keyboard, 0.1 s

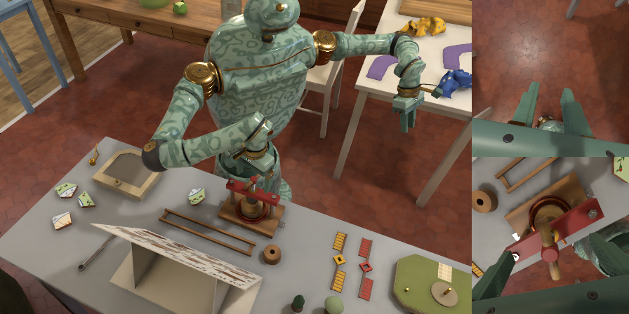R 46 818 665, 0 100 0, -73 0 68, 100. L 589 806 887, 22 94 -27, -79 0 -62, 30. Base. Camera 1008, -1 73 68, 100 1 0

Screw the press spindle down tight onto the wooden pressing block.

R> x40
